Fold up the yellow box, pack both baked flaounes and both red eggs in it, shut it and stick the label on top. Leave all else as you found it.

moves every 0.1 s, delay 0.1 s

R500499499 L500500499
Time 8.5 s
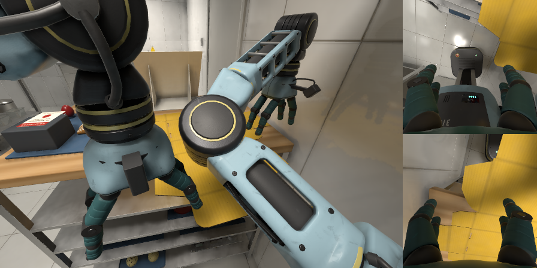C531 R550551351500600500411500454112t519434631i519566631m481566631r481434631e504530301 L481550283500600500589500546112t519566631i519434631m481434631r481566631e416511245 E472531

E490491
E465470
E431442
E403418
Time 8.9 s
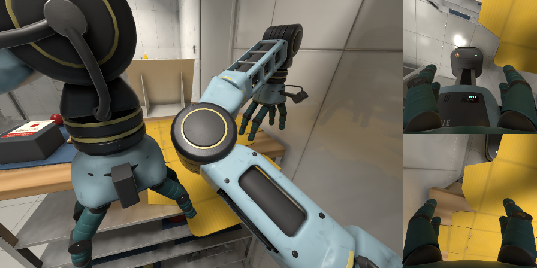C525 R536553355500600500417500444112t519434631i519566631m481566631r481434631e495532301 L475553280500600500583500556112t519566631i519434631m481434631r481566631e415513235 E466525

E391408
E399415
E427439
hold
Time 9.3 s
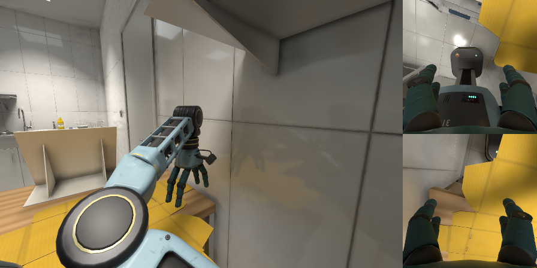C505 R479561359500600500448500415112t519434631i519566631m481566631r481434631e465541292 L455561265500600500552500585112t519566631i519434631m481434631r481566631e419522199 E441505

hold
hold
hold
hold
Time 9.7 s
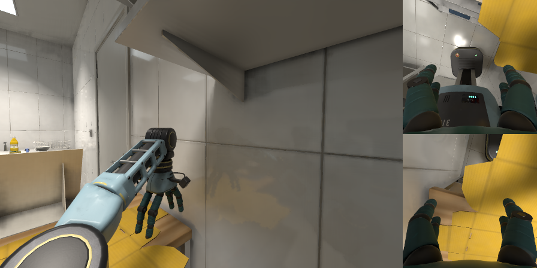C502 R471562357500600500453500412112t519434631i519566631m481566631r481434631e461542290 L453562262500600500547500588112t519566631i519434631m481434631r481566631e421523194 E438502

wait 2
E510508
E533529
E566559
E599589
E625612
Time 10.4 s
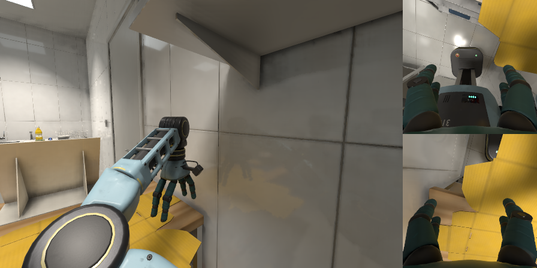C507 R486560359500600500444500417112t519434631i519566631m481566631r481434631e468540294 L457560267500600500556500583112t519566631i519434631m481434631r481566631e418521203 E444508

E638623
E636622
E620607
E591581
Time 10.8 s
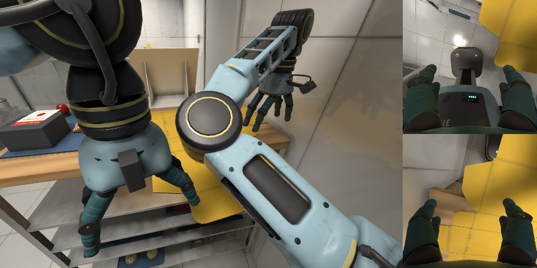C536 R557549348500600500409500459112t519434631i519566631m481566631r481434631e508528302 L484549285500600500591500541112t519566631i519434631m481434631r481566631e417509251 E476536

E554548
hold
hold
hold
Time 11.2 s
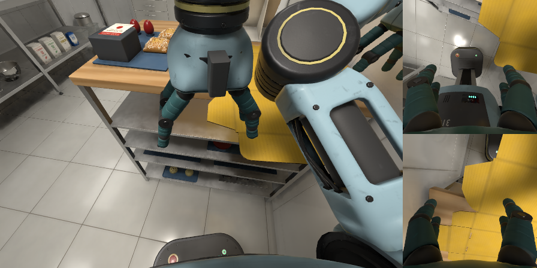C552 R592543327500600500401500490112t519434631i519566631m481566631r481434631e530523299 L502543290500600500599500511112t519566631i519434631m481434631r481566631e428504278 E494552

hold
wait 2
B501501500
B504507500
B509516500
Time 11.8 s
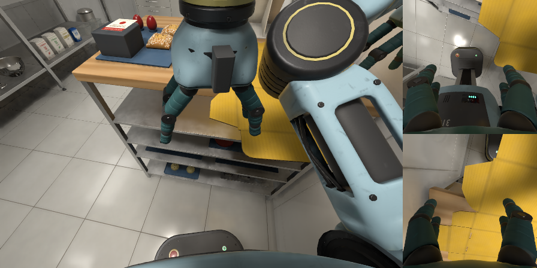C552 R592543327500600500400500490112t519434631i519566631m481566631r481434631e530523299 L503543290500600500599500510112t519566631i519434631m481434631r481566631e428504279 E494552

B516528499
B522538499
R496499500 B527546499
B530552500
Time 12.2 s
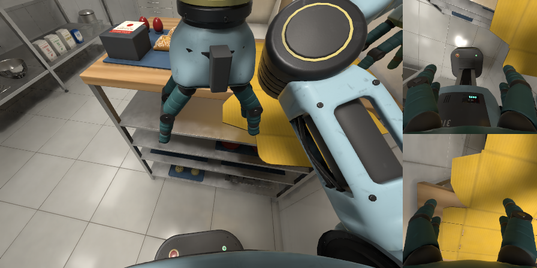C552 R592543327500600500401500490112t519434631i519566631m481566631r481434631e529523299 L502543290500600500599500510112t519566631i519434631m481434631r481566631e427504279 E494552

B532556499
B532557499
B531555499
L500499498 B529551499
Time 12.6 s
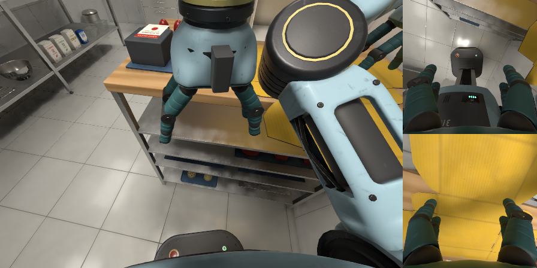C552 R592543327500600500400500490112t519434631i519566631m481566631r481434631e528523300 L503543290500600500599500510112t519566631i519434631m481434631r481566631e426504280 E494552

B526545499
B521537500
B515527500
B509516500
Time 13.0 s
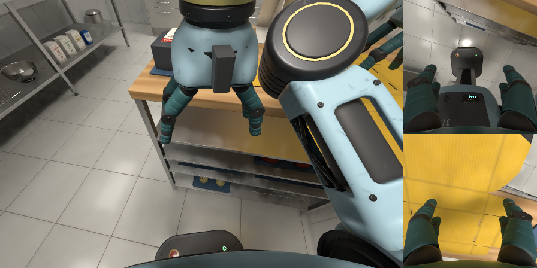C552 R592543327500600500400500490112t519434631i519566631m481566631r481434631e530523298 L503543289501600500599499510112t519566631i519434631m481434631r481566631e428503279 E494552

hold
hold
hold
hold
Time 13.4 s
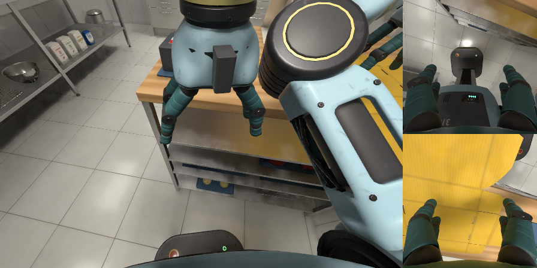C552 R592543327500600500400500490112t519434631i519566631m481566631r481434631e530523298 L503543289500600500599500510112t519566631i519434631m481434631r481566631e429503279 E494552

hold
hold
hold
hold
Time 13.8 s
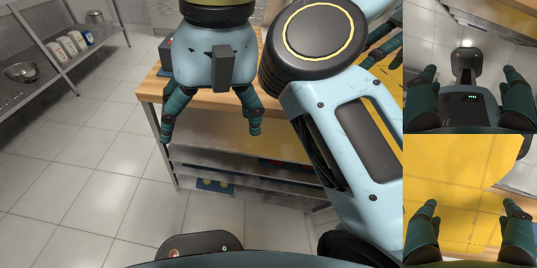C552 R592543327500600500400500490112t519434631i519566631m481566631r481434631e531523298 L503543290500600500599500510112t519566631i519434631m481434631r481566631e429504279 E494552

hold
R499497499 L499497499
R499493499e500494500 L499493499e500494501
R500487499e500488500 L500488499e500488501
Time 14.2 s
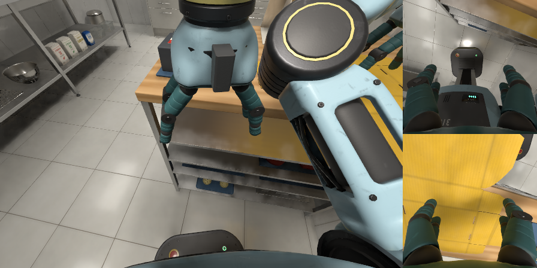C552 R592543327500600500400500490112t519434631i519566631m481566631r481434631e531522298 L503542290500600500599500510112t519566631i519434631m481434631r481566631e429503279 E494552

R500483499e500483501 L500483499e500483501
R500479499e500480501 L500480499e500479501
R499475499e500476500 L499475499e500476500
R499470499e501473500 L499471499e500474500
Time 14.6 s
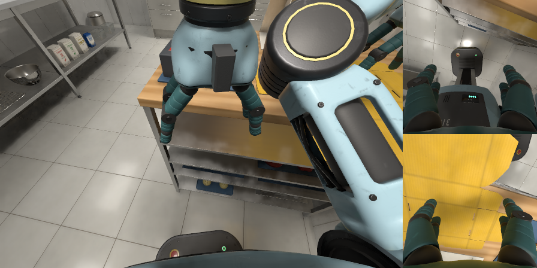C552 R592543327500600500400500490112t519434631i519566631m481566631r481434631e531524298 L503543290500600500599500510112t519566631i519434631m481434631r481566631e429505279 E494552

R499467498e502471500 L499467499e501473499
R500469498e502472500 L499469498e501473500
R500471499e501473500 L500471498e501473500
R500473499e501474500 L500473499e500474501
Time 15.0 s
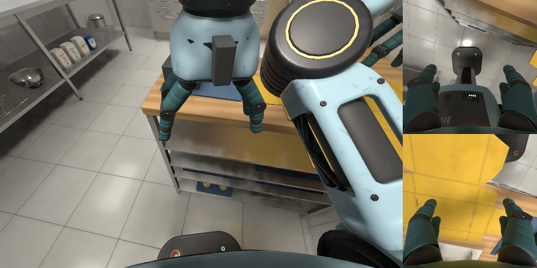C552 R592542327500600500401500490112t519434631i519566631m481566631r481434631e531522298 L503541290500600500599500510112t519566631i519434631m481434631r481566631e429503278 E494552

R499473499e501474500 L500473499e500474501
R499472499e500474500 L499473499e500474501
R499472499e500474500 L499473499e500474500
R500473499e501474500 L499474499e500475500
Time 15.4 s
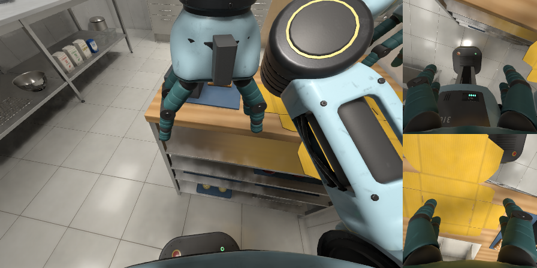C552 R592541327500600500401500490112t519434631i519566631m481566631r481434631e531522298 L503541290500600500599500510112t519566631i519434631m481434631r481566631e429503278 E494552

R500475498e501476500 L499475499e500476501
R500475498e500476501 L500475499e500476501
R499475499e500476501 L500475499e500475501
R499473499e500474500 L500474498e500474501
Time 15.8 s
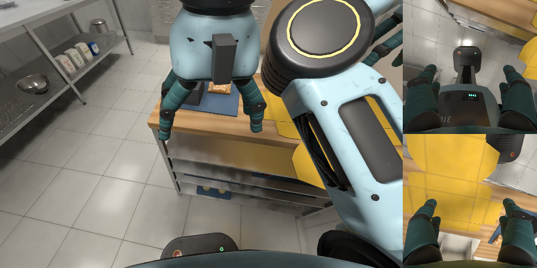C552 R592541327500600500400500490112t519434631i519566631m481566631r481434631e531523298 L503541290500600500599500510112t519566631i519434631m481434631r481566631e429504278 E494552

R499473499e500474500 L499474498e500474501
R499472498e501473500 L499472498e500474500
R499475498e500475501 L499475499e500475501
R499474499e500475501 L499474499e500474501
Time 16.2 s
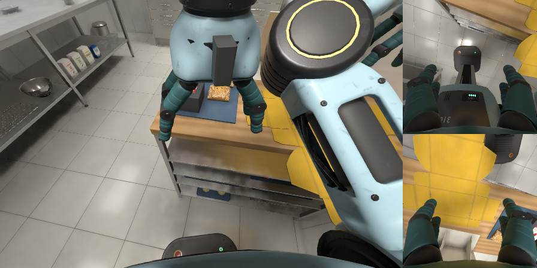C552 R592541327500600500400500490112t519434631i519566631m481566631r481434631e531522298 L503541290500600500599500510112t519566631i519434631m481434631r481566631e429503278 E494552

R500473499e501474501 L499473499e500474501
R500472499e501473500 L499473499e500474500
R500474498e500475500 L500474498e500475500
R499474498e500475500 L500474498e500475500
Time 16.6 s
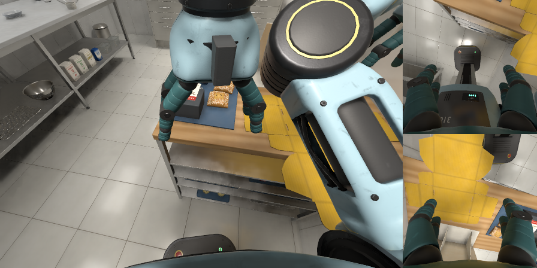C552 R592541327500600500400500490112t519434631i519566631m481566631r481434631e531522298 L503541290500600500599500510112t519566631i519434631m481434631r481566631e429503278 E494552

R499473499e500475501 L500473499e500475501
R499473499e500474501 L499473499e500474501
R499472499e501473501 L499473499e500474501
R500473498e500474500 L499474499e500474501
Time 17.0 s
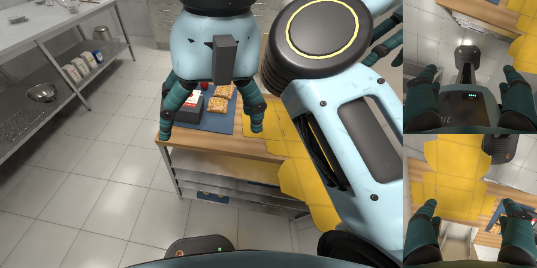C552 R592542327500600500400500490112t519434631i519566631m481566631r481434631e531522298 L503541290500600500599500510112t519566631i519434631m481434631r481566631e429503278 E494552

R500473498e500474500 L499473498e500474500
R500474498e500474500 L499474498e500475500
R499475499e500475500 L500475498e500475501
R499473499e500475501 L500474499e500475501
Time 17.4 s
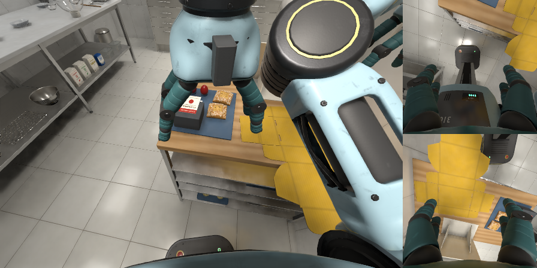C552 R592542327500600500400500490112t519434631i519566631m481566631r481434631e531522298 L503541290500600500599500510112t519566631i519434631m481434631r481566631e429503278 E494552

R499473499e500474501 L499473499e500474501
R499474499e500474501 L499474499e499474501
R499478498e499476501 L499478498e499475502
R499482498e499481501 L499483498e499479502
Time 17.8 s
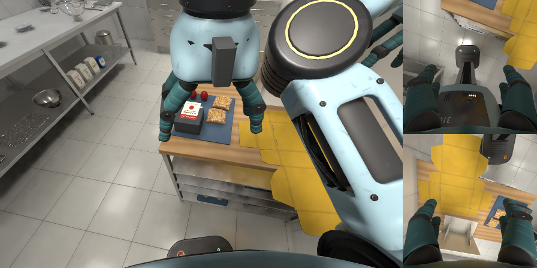C552 R592542327500600500400500490112t519434631i519566631m481566631r481434631e531522298 L503542290500600500599500510112t519566631i519434631m481434631r481566631e429503278 E494552

R499487498e499486501 L499488499e499486501
R499492499 L499493499
L500496499
hold
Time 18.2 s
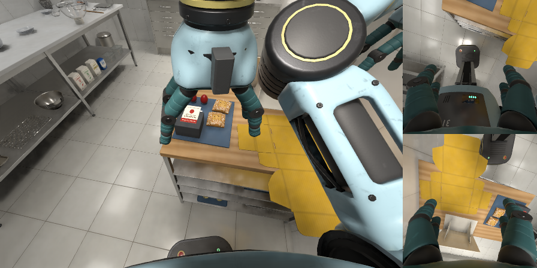C552 R592543327500600500400500490112t519434631i519566631m481566631r481434631e530523298 L503543290500600500599500510112t519566631i519434631m481434631r481566631e429504279 E494552

hold
hold
R500497498t500507500i500493500m500493500r500507500 L499497498t500493500i500507500m500507500r500493500
R500495498t500512500i500488500m500488500r500512500 L499496498t500488500i500512500m500512500r500488500
Rt500511500i500489500m500489500r500511500 L499496499t500488500i500512500m500512500r500488500
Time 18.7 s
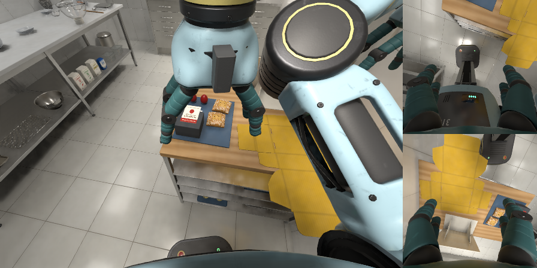C552 R592543327500600500400500490112t519436631i519565631m481565631r481435631e530523298 L503543290500600500599500510112t519564631i519435631m481435631r481565631e429503279 E494552

Rt500511499i500489499m500489499r500511499 Lt500494500i500505500m500505500r500495500
Rt500511500i500489500m500489500r500511500 Lt500493501i500511502m500511502r500489502
R499499499t500511500i500489500m500489500r500511500 Lt500497500i500504500m500504500r500496500
Rt500512500i500488500m500488500r500512500 Lt500492501i500512501m500512501r500488501
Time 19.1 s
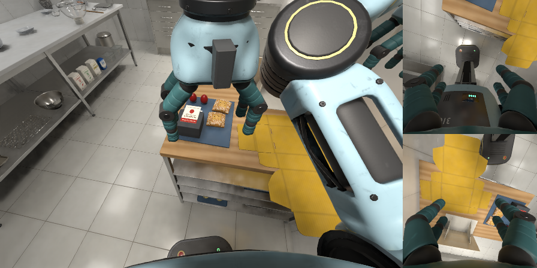C552 R592542327500600500400500490079t519453631i519549631m481549631r481451631e531522298 L503542290500600500599500510086t519551632i519449632m481449632r481551632e429503278 E494552

Rt500512500i500489500m500489500r500511500 Lt500500499i500499499m500499499r500501499
Rt500501500i500494500m500494500r500506500 Lt500494500i500508500m500508500r500492500
R499499498t500507499i500489499m500489499r500511499 L499499498t500503499i500496499m500496499r500504499
R499498497t500503500i500496500m500496500r500504500 L499499497i500496499m500496499
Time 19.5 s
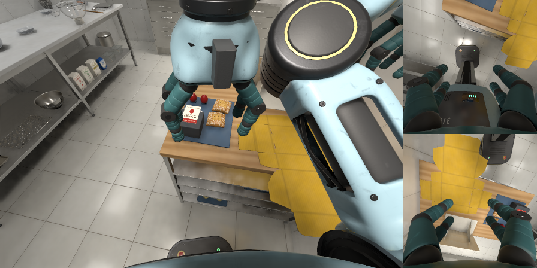C552 R592542327500600500400500490058t519464631i519538631m481538631r481462631e531522298 L503542290500600500599500510078t519548632i519453632m481453632r481547632e429503278 E494552

Ri500494499m500494499r500506499
Rt500513498i500481496m500481496r500519496 L499499497
R499499498t500501500i500499500m500499500r500501500
Rt500498500i500504501m500504501r500496501
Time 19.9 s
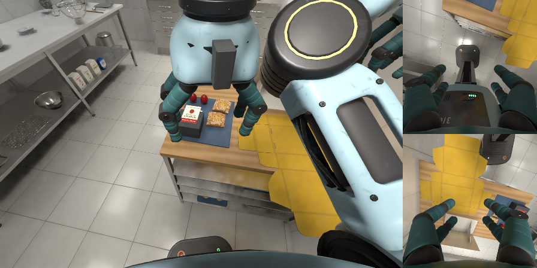C552 R592542327500600500400500490044t519469631i519529630m481529630r481471630e531522298 L503542289500600500599500510084t519550631i519450631m481450631r481550631e429503278 E494552

hold
hold
hold
R500498498501500500500
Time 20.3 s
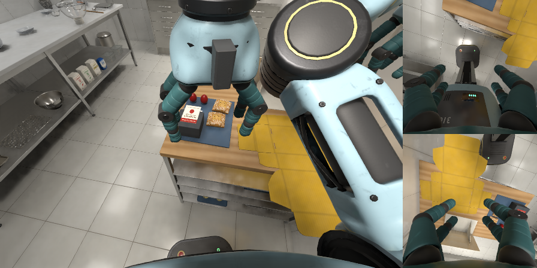C552 R592542326500600500400500490049t519467631i519533631m481533631r481467631e531522298 L503542289500600500599500510084t519550631i519450631m481450631r481550631e429503278 E494552

R504495498505502500500e500494497
R511488497512507500500e502487494
R520479494521512500500e505480491
R531469490531519501500e507474487
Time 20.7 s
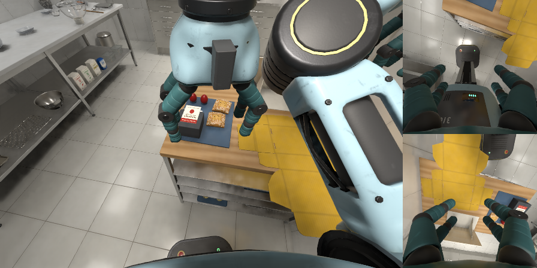C552 R596539326500599511400501497049t519467631i519533631m481533631r481467631e531518296 L503542289500600500599500510084t519550631i519450631m481450631r481550631e429503278 E494552

R543459485542524501500e510467482
R559450480552529499500e512461475
R573447476557529492500e512460471
R582452477551525481500e511466472
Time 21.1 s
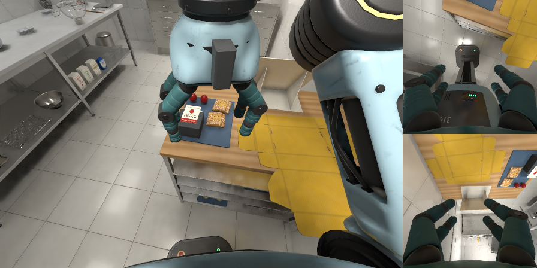C552 R614523322512578561403495526050t519467631i519533631m481533631r481467631e536506289 L503542289500600500599500510084t519550631i519450631m481450631r481550631e429503278 E494552

R583464485537518467500e508476479
R578476498517513454500e505487488
R569485510498510444500e501496496
R559492517482510439500e497503502
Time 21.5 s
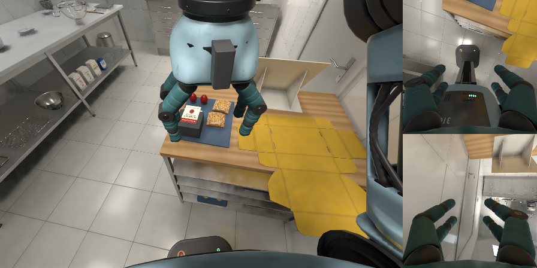C552 R639513321546546576411520541050t519467631i519533631m481533631r481467631e539499284 L503542290500600500599500510084t519550631i519450631m481450631r481550631e428503279 E494552

R548498518471511439500e495507505
R539503515463514444500e495509507
R529509509457517451500e495509508
R520513503452520458500e495509508
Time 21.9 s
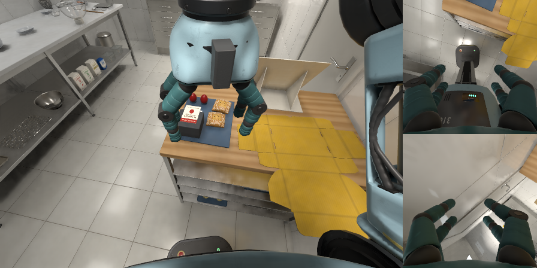C552 R659512326582523553459587527050t519467631i519533631m481533631r481467631e539500285 L503542289500600500599500510084t519550631i519450631m481450631r481550631e429503278 E494552

R511515498449522466500e496507507
R502513494449524474500e497505505
R494505491453525481500e499501501
R487490490459524485500e500498498
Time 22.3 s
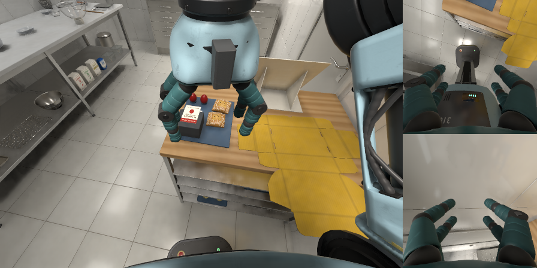C552 R662517324598513518492597476050t519467631i519533631m481533631r481467631e537502286 L503542289500600500599500510084t519550631i519450631m481450631r481550631e428503278 E494552

R483473490468522488500e502494494
R481460491476520489500e503492492
R480453491484518489500e504491491
R480453491490515489500e504492492
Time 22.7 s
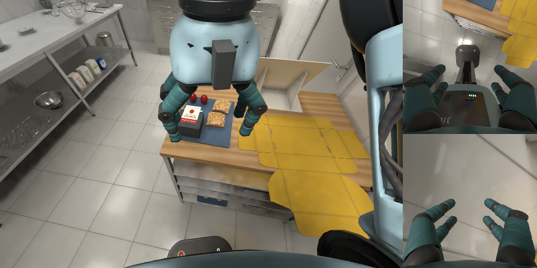C552 R657506320600501491494585448050t519467631i519533631m481533631r481467631e538499283 L503542289500600500599500510084t519550631i519450631m481450631r481550631e429503278 E494552

R482457492494512491500e503493493
R486467493496509493500e503496496
R490478495498506495500e502498498
hold
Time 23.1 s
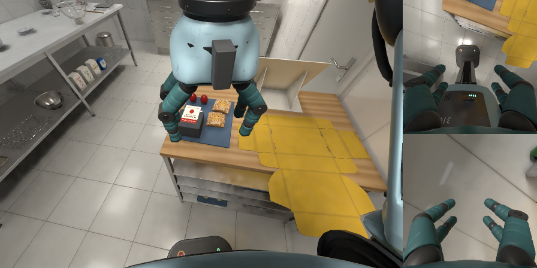C552 R652494318598492479495583444050t519467631i519533631m481533631r481467631e539497281 L503542289500600500599500510084t519550631i519450631m481450631r481550631e429503278 E494552

hold
hold
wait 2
L502504498496500497500
L510513497488501490500e495512510
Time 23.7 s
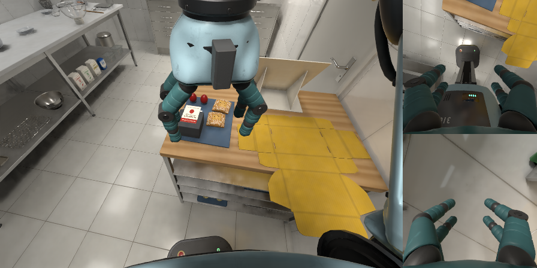C552 R652493318597491478496583444050t519467631i519533631m481533631r481467631e539497281 L503542289500600500599500510084t519550631i519450631m481450631r481550631e428503279 E494552

L521525497476500480500e490524518
L534534498464497470500e484539526
L544537503455490459500e480554531
L551536514450479452500e476567531
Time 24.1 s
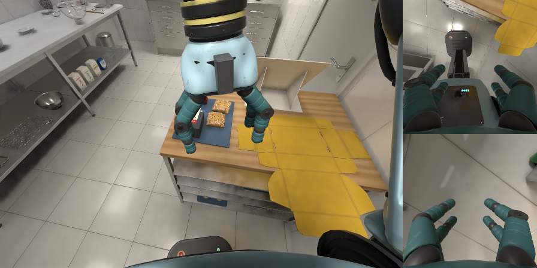C552 R652492318597491478496583444050t519467631i519533631m481533631r481467631e539497281 L509549288518596477598484512085t519550631i519449631m481449631r481550631e426510284 E494552

L550538533448465451500e472579526
L542549555449453457500e472585518
L527568571451444468500e473585508
L510590574456441481500e476581499
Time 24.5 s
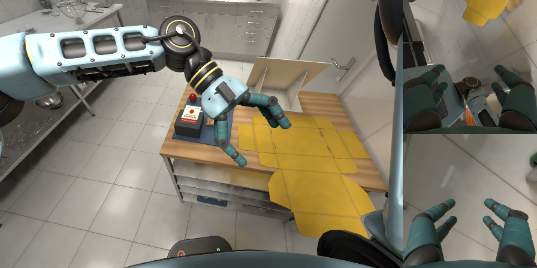C552 R652493318597491478496583444050t519467631i519533631m481533631r481467631e539497280 L530563299578538451562460567085t519550631i519449631m481449631r481550631e417541293 E494552

L494605564462444494500e479572492
L483605546469454504500e482558488
L481587526477467507500e488541489
L486556512486480506500e493525492
